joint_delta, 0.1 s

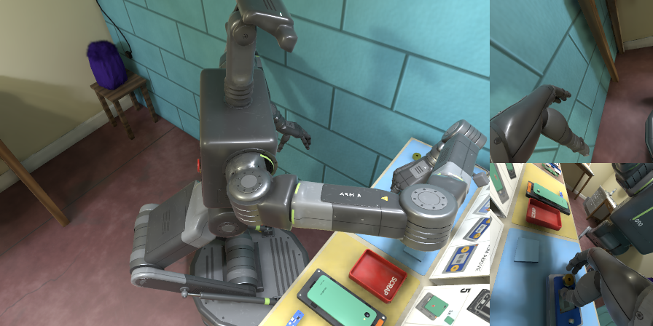R joints 104 23 -104 77 123 -107 -138, 458 -143 848, 0 1 -100, -98 -19 0, 37, tips 15 21 125, 24 72 126, 6 73 125, -10 40 66, -22 39 59. L joints 48 84 -113 131 -27 -51 110, 238 325 610, 0 0 -100, -100 0 0, 96, tips 15 12 123, 21 -106 124, 4 -106 125, -13 -107 122, -28 -104 102. Torso joints 195. Base. Camera 51 -672 1688, -1 66 -75, 99 -8 -9

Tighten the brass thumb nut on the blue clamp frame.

R517482471506486493438499t500500500i500500500m500499500r500500500l500500500 L500499500499500499500500 B500500500
